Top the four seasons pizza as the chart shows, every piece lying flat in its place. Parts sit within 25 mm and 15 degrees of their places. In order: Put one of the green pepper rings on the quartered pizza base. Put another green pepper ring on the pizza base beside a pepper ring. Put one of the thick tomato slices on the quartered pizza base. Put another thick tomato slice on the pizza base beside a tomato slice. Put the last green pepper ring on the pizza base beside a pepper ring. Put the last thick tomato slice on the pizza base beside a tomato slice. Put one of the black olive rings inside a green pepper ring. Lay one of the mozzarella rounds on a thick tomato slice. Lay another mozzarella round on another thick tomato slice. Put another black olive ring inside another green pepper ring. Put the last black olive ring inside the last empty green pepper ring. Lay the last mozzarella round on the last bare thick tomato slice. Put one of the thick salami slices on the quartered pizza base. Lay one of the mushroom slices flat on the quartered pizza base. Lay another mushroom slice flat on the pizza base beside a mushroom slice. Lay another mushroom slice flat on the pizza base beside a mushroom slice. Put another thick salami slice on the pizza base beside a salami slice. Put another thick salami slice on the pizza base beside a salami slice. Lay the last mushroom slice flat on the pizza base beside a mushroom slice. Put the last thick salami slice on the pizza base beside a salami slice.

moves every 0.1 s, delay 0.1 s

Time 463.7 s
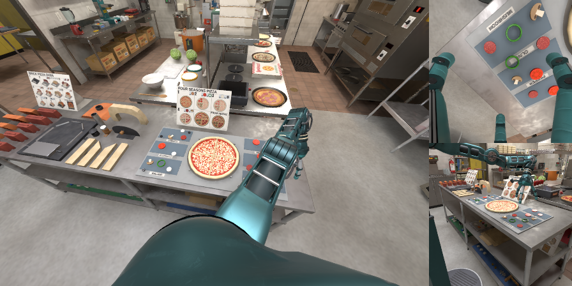C550 R589652348500600500475500597148t500416653i573542653m427542653e546586312 E486550

hold
R499500504501495500500t500506500i495497500m505497500
R499499510503488501500t500512500i490494500m510494500
R497499515503480502500t500511500i490494500m510494500
R497498518503475502500t500509500i491495500m509495500
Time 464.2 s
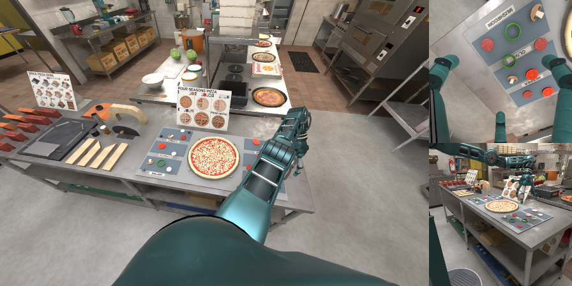C550 R588651350499600502465497593134t500425653i565538653m435538653e545588312 E486550

R497497518503472501500t500506500i491495500m509495500
R497495517502470500500t500505500i491495500m509495500
R497495515500470498500t500505500i491495500m509495500
R498493512499471497500t500507500i491495500m509495500
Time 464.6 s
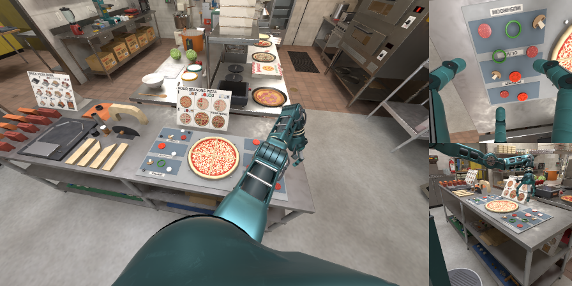C550 R587650358496600504430494571112t500433653i554531653m446531653e541592312 E486550

R498494509498474497500t500508500i491495500m509495500
R500494506498478496500t500508500i490494500m510494500
R500495504499485497500t500508500i490494500m510494500
Rt500508500i496498500m504498500
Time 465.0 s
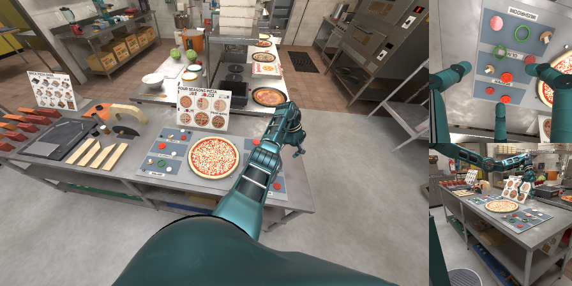C550 R587647361500600500409500542089t500443653i543525653m457525653e538598312 E486550

Rt500508500i495497500m505497500
Rt500509500
Rt500504499i493496498m507496498
Ri499499500m501499500
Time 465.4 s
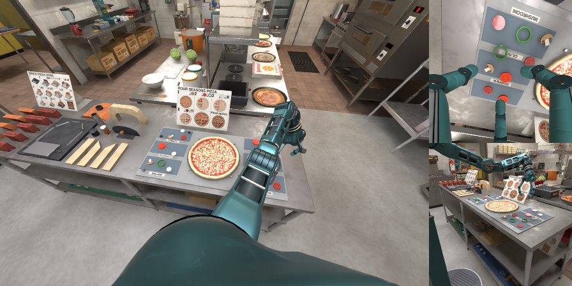C550 R587647361500600500408500540075t500452653i538522653m462522653e537599312 E486550

R500502500t500502500i499499500m501499500
R500506500t500513498i487493497m513493497e500505501
R500512500t500502500i501501500m499501500e500512501
R500518500t500500501e500518501
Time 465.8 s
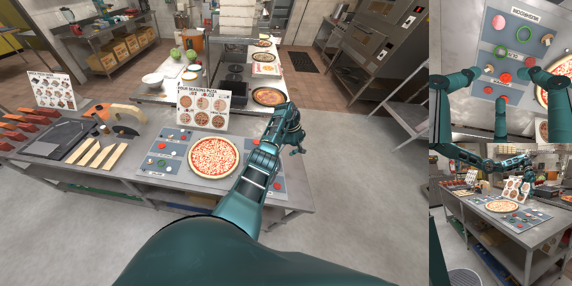C550 R587647361500600500408500540056t500461652i530517651m470517651e537599312 E486550

R500524500t500496501e500521500
R500526500e500521500
R500522500e500520500
R500519500e500520501
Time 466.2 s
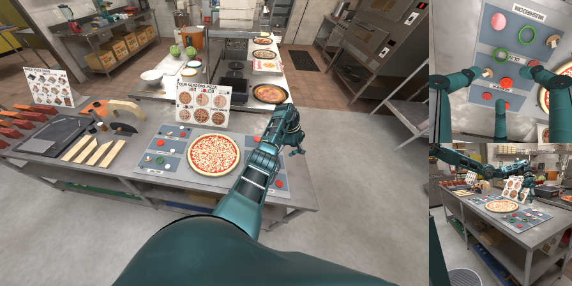C550 R587649361500600500408500540068t500457652i537521652m463521652e537599312 E486550

R500519499e500521500
R500519499e500520500
R500518500e500518501
R499520500e500519501
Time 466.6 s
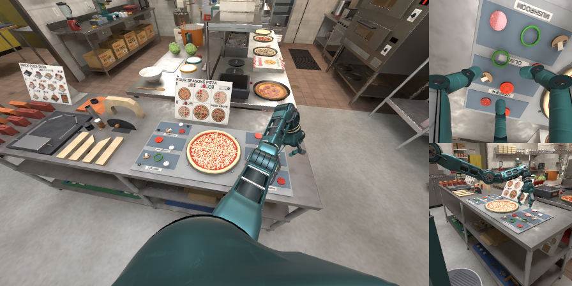C550 R587649361500600500408500540069t500457652i537521652m463521652e537599312 E486550

R499519500e500519501
R500519500e500519501
R500519500e500519501
R500519500e500519501
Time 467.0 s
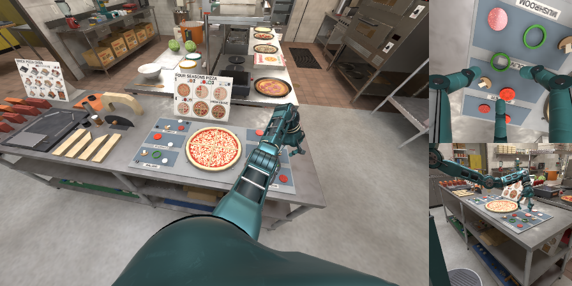C550 R587649361500600500408500540069t500457652i537521652m463521652e537600312 E486550

R500518500e500519501
R500518500e500519501
R500519500e500519501
R500519500e500519501
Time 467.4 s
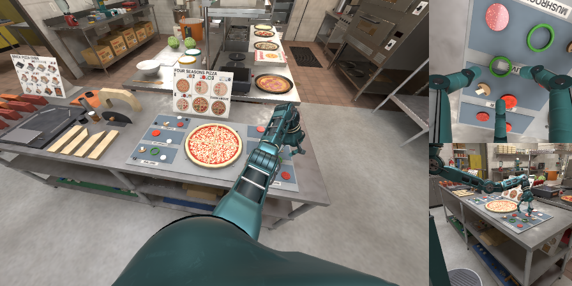C550 R587649361500600500408500540069t500457652i537521652m463521652e537600312 E486550

R500516500e500519501
R500510500e500516501
R500504500
hold
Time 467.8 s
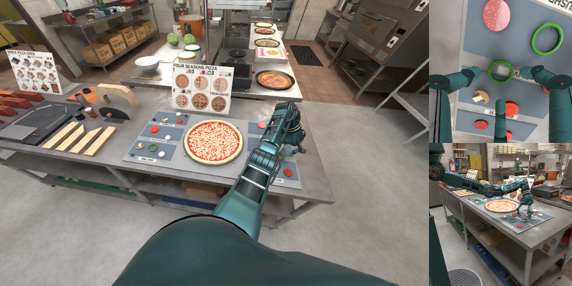C550 R587647361500600500408500540069t500457652i537521652m463521652e537599312 E486550

hold
hold
hold
R499502500499500500500
R499504500
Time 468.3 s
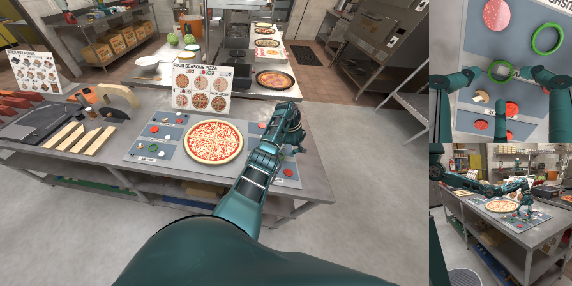C550 R587647361500600501408500540069t500457652i537521652m463521652e537599312 E486550

R500505500
R500505500
R500505500
R500505501
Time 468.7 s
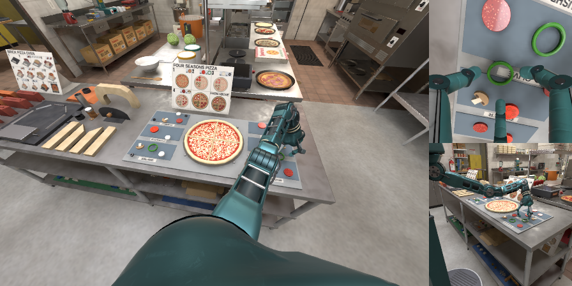C550 R587649361500600500408500540069t500457652i537521652m463521652e537599312 E486550

R500506501
R499505501
R499505500
R500505500
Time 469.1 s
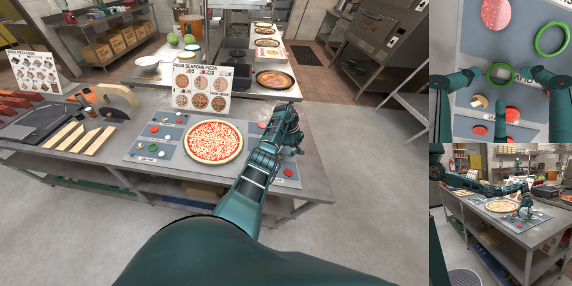C550 R587651361500600500408500540069t500457652i537521652m463521652e537599312 E486550

R500506500
R500505500
R500505500
R500505500
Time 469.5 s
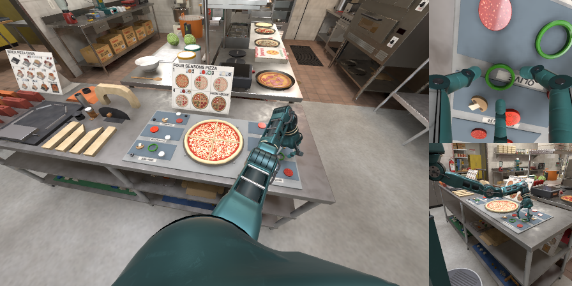C550 R587653362500600500408500540069t500457652i537521652m463521652e537599312 E486550

R500505500
R500505499
R500505500
R500504500
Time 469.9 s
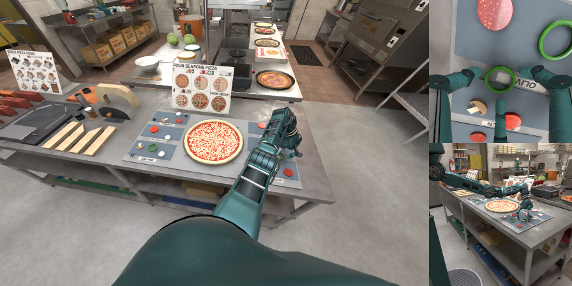C550 R587655361500600500408500540069t500457652i537521652m463521652e537600312 E486550

R500503500
R500503500
R500503500
R499503500
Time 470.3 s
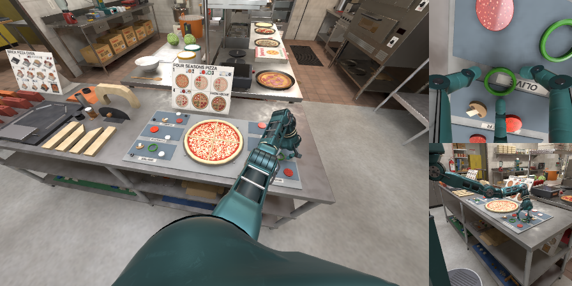C550 R587657362500600500408500540069t500457652i537521652m463521652e537600312 E486550

R500504500
R500500501
R500500500
hold
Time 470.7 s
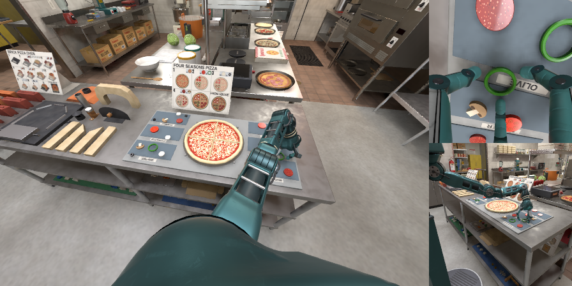C550 R587657362500600500408500540069t500457652i537521652m463521652e537599312 E486550

hold
hold
hold
hold
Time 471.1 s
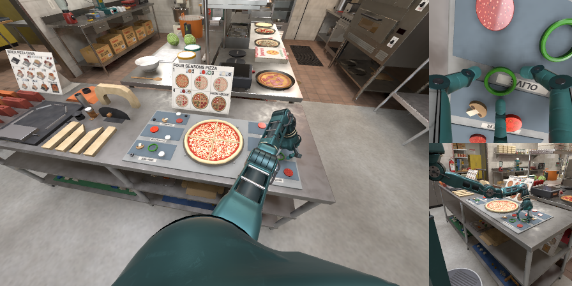C550 R587657362500600500408500540069t500457652i537521652m463521652e537600312 E486550

R499502500500499500500
R499503500t500503500i498499500m502499500
Rt500505500i496498500m504498500
R500503500t500505500
Rt500505500i496498500m504498500
